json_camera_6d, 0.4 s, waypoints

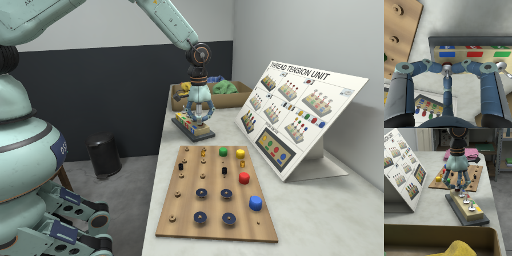R 32 -25 745, 5 90 43, 9 -43 90, 21, tips 0 -21 132, 15 7 132, -15 8 132. Camera 1118, -5 -90 -43
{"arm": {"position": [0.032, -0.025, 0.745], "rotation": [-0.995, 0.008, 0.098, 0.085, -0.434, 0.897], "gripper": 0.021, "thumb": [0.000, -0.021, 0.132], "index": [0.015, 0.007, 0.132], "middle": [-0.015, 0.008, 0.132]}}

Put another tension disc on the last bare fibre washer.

{"arm": {"position": [0.033, -0.016, 0.749], "rotation": [-0.995, 0.009, 0.099, 0.085, -0.434, 0.897], "gripper": 0.006, "thumb": [0.000, -0.018, 0.130], "index": [0.013, 0.005, 0.131], "middle": [-0.013, 0.007, 0.130]}}
